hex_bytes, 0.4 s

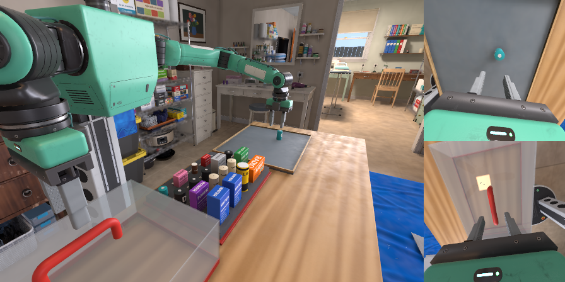R -203 199 226, 0 100 0, -85 0 53, 46. L 313 315 948, -1 100 0, 78 1 -63, 42. Camera 608, 0 39 92, 100 1 0

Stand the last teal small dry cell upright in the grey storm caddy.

80180080080080080094E9E783C8DD80A7F08159EE
